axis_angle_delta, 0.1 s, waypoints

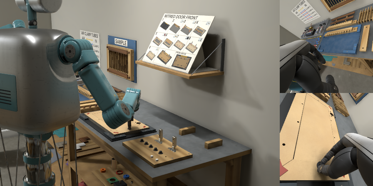R 391 -262 23, -1 2 -100, 86 51 0, 1, tips 15 35 124, 16 56 125, 7 45 63. L 380 382 316, 0 0 -100, -94 -35 0, 21, tips 16 -22 106, 17 -72 108, 7 -44 74. Base. Camera -1090 -1182 656, 84 49 -25, 50 -87 0

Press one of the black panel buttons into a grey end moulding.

right position: 0.0 0.0 -0.1; rotation: -0.19 0.97 0.16 0.4; gripper: 0.0; thumb: 0.1 0.3 -0.1; index: 0.1 -0.4 -0.1; middle: 0.0 0.0 0.0
left position: 0.1 -0.1 0.0; rotation: 0.05 0.24 0.97 0.5; gripper: 2.1; thumb: 0.0 0.1 0.1; index: 0.0 0.0 0.0; middle: 0.0 0.0 -0.1
base: 0.0 0.0 0.0
